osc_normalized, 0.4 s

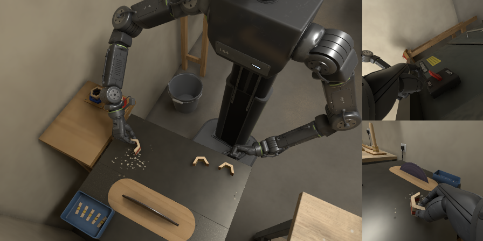R 470 -241 958, -15 48 -87, 93 37 5, 0, tips 13 31 104, 13 47 106, 6 38 53, -8 36 47, -18 35 43. L 272 121 820, 96 -14 -26, 14 99 0, 0, tips 28 -65 79, 24 -92 102, 4 -33 53, -8 -31 49, -19 -31 46. Base. Camera 691 181 1878, -39 -30 -87, -58 81 -2

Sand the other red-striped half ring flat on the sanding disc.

[-0.232, 0.302, -0.002, -0.007, -0.001, 0.591, 1.00, 0.000, 0.000, 0.000, 0.000, 0.000, 0.000, 0.000, 0.000, 0.000, 0.000, 0.000, 0.000, 0.000, 0.000, 0.000, 0.000, 0.000, 0.000, 0.000, 0.000, 0.000, 1.00, 0.000, 0.000, 0.000, 0.000, 0.000, 0.000, 0.000, 0.000, 0.000, 0.000, 0.000, 0.000, 0.000, 0.000, 0.000, 0.000, 0.000, 0.000]
